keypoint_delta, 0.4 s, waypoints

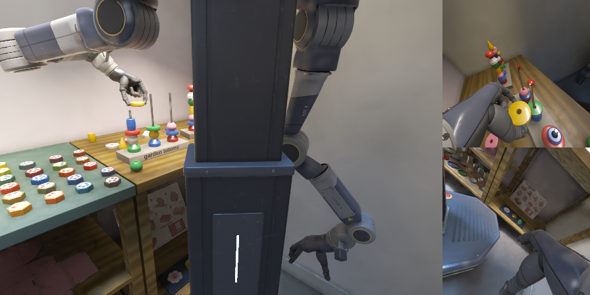R 300 626 599, 0 100 0, -80 0 60, 96, tips 15 -12 123, 21 106 124, 4 106 125, -13 107 122, -28 104 102. L -330 128 913, 25 93 -26, -72 0 -69, 33, tips 15 -14 124, 14 -79 125, 6 -45 63, -10 -42 56, -22 -42 51. Base. Camera 1172, 0 32 95, 100 -1 0

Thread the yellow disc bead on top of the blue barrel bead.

R500500500 L496487428513500510490500488t501481497i503517497m500500500r500500500l500500500
